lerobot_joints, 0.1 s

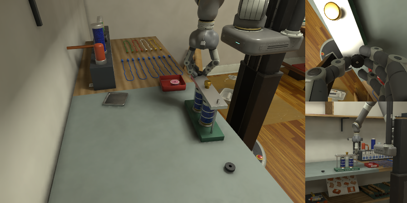R joints -49 17 -20 128 -1 43 43, 410 209 188, 0 0 -100, 85 -53 0, 26, tips 0 -23 175, 30 15 176, 0 26 179, -30 16 176. Torso joints 870. Base. Camera 781 907 548, -19 -81 -56, -97 23 -1
{"j1.pos": -49.4, "j2.pos": 16.7, "j3.pos": -20.5, "j4.pos": 127.9, "j5.pos": -1.3, "j6.pos": 43.0, "j7.pos": 42.6, "grip.pos": 17, "thumb_x.pos": 0.0, "thumb_y.pos": -23.2, "thumb_z.pos": 174.6, "index_x.pos": 30.3, "index_y.pos": 14.9, "index_z.pos": 175.9, "middle_x.pos": 0.0, "middle_y.pos": 26.5, "middle_z.pos": 178.6, "ring_x.pos": -30.3, "ring_y.pos": 15.7, "ring_z.pos": 175.7, "t1.pos": 870.5, "forward.pos": 0.0, "left.pos": 0.0, "turn_left.pos": 0.0}

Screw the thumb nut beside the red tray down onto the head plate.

{"j1.pos": -53.9, "j2.pos": 17.5, "j3.pos": -25.7, "j4.pos": 127.6, "j5.pos": 1.5, "j6.pos": 43.4, "j7.pos": 66.2, "grip.pos": 7, "thumb_x.pos": 0.0, "thumb_y.pos": -10.2, "thumb_z.pos": 170.6, "index_x.pos": 30.3, "index_y.pos": 14.8, "index_z.pos": 175.9, "middle_x.pos": 0.0, "middle_y.pos": 13.8, "middle_z.pos": 175.4, "ring_x.pos": -30.3, "ring_y.pos": 15.7, "ring_z.pos": 175.8, "t1.pos": 870.5, "forward.pos": 0.0, "left.pos": 0.0, "turn_left.pos": 0.0}
